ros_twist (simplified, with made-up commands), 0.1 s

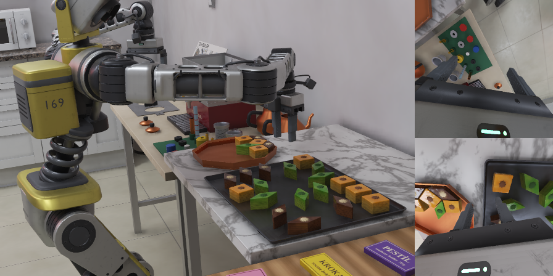R 514 -196 88, 1 0 -100, 8 -100 0, 49. L 340 301 221, 0 0 -100, -59 81 0, 110. Base. Camera -363 -1350 528, 46 84 -29, 86 -50 -7

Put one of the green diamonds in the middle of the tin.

right_twist: {linear: {x: 0.001, y: -0.243, z: -0.023}, angular: {x: 0.03, y: -0.02, z: 0.31}}
right_gripper: {position: 0.049}
left_twist: {linear: {x: 0.000, y: 0.000, z: 0.000}, angular: {x: 0.00, y: 0.00, z: 0.00}}
left_gripper: {position: 0.110}
cmd_vel: {linear: {x: 0.000, y: 0.000}, angular: {z: 0.00}}
